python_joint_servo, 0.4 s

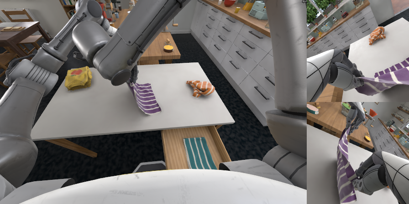R joints 129 27 -102 125 88 -78 144, 498 78 1097, 0 0 -100, 92 -40 0, 0, tips 19 50 132, 25 63 136, 7 61 134, -11 57 131. L joints 71 40 -38 82 88 -81 -20, 743 115 1096, 0 0 -100, -35 94 0, 0, tips 18 -46 135, 26 -55 136, 7 -54 137, -11 -51 131. Torso joints 725. Base. Camera 131 -5 1415, 60 -5 -80, -9 -100 0
right.servo_j([2.250, 0.464, -1.772, 2.175, 1.532, -1.360, 2.510])
right.gripper.move(0.000)
right.move_thumb(0.019, 0.050, 0.132)
right.move_index(0.025, 0.063, 0.136)
right.move_middle(0.007, 0.061, 0.134)
right.move_ring(-0.011, 0.057, 0.131)
left.servo_j([1.245, 0.698, -0.664, 1.429, 1.530, -1.416, -0.342])
left.gripper.move(0.000)
left.move_thumb(0.018, -0.046, 0.135)
left.move_index(0.026, -0.055, 0.136)
left.move_middle(0.007, -0.054, 0.137)
left.move_ring(-0.011, -0.051, 0.131)
torso.move(0.725)
base.move(0.000, 0.000, 0.000)

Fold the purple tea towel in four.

right.servo_j([2.232, 0.345, -1.758, 2.089, 1.534, -1.366, 2.546])
right.move_thumb(0.020, 0.062, 0.127)
right.move_index(0.023, 0.051, 0.131)
right.move_middle(0.006, 0.059, 0.133)
left.servo_j([1.184, 0.769, -0.659, 1.465, 1.564, -1.401, -0.394])
left.move_thumb(0.021, -0.069, 0.125)
left.move_index(0.022, -0.042, 0.131)
left.move_middle(0.006, -0.045, 0.132)
